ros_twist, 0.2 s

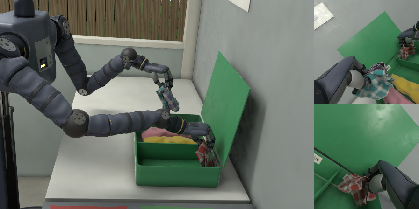R 778 -22 125, 49 13 -86, 84 22 50, 0, tips 15 36 125, 23 51 126, 4 51 127, -13 47 121, -28 49 109. L 573 240 237, 50 -5 -87, -86 8 -50, 3, tips 16 -33 126, 22 -52 126, 3 -51 126, -13 -49 122, -28 -49 110. Base. Camera 746 -1334 832, -12 91 -39, 98 17 8

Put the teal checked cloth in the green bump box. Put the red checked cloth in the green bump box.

right_twist: {linear: {x: -0.023, y: -0.007, z: -0.011}, angular: {x: 0.00, y: 0.00, z: 0.00}}
right_gripper: {position: 0.000}
right_thumb: {thumb_x: 0.000, thumb_y: 0.000, thumb_z: 0.000}
right_index: {index_x: 0.000, index_y: 0.000, index_z: 0.000}
right_middle: {middle_x: 0.000, middle_y: 0.000, middle_z: 0.000}
right_ring: {ring_x: 0.000, ring_y: 0.000, ring_z: 0.000}
right_little: {little_x: 0.000, little_y: 0.000, little_z: 0.000}
left_twist: {linear: {x: 0.000, y: 0.000, z: 0.000}, angular: {x: 0.00, y: 0.00, z: 0.00}}
left_gripper: {position: 0.000}
left_thumb: {thumb_x: 0.000, thumb_y: 0.000, thumb_z: 0.000}
left_index: {index_x: 0.000, index_y: 0.000, index_z: 0.000}
left_middle: {middle_x: 0.000, middle_y: 0.000, middle_z: 0.000}
left_ring: {ring_x: 0.000, ring_y: 0.000, ring_z: 0.000}
left_little: {little_x: 0.000, little_y: 0.000, little_z: 0.000}
cmd_vel: {linear: {x: 0.000, y: 0.000}, angular: {z: 0.00}}
